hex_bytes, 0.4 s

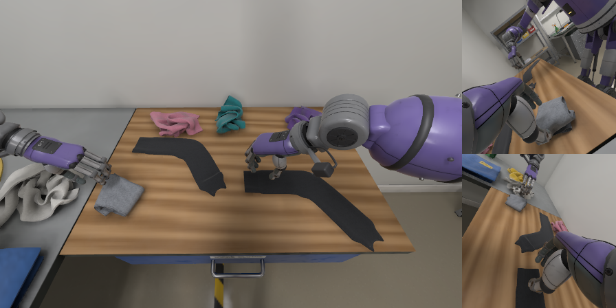R 83 389 271, -1 100 1, -87 -1 49, 35, tips 15 22 125, 21 71 125, 4 71 125, -13 72 121. L -368 415 259, 21 98 -2, -97 21 6, 52, tips 15 -13 124, 21 -80 125, 4 -81 125, -12 -81 121. Base. Head 0 50. Camera 1303, 0 77 64, 100 0 0

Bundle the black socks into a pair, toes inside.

800800800800800800A3380080080080080080080080080080080080062F7946F9645802789746800800800800800800800800800800800800800800800800800
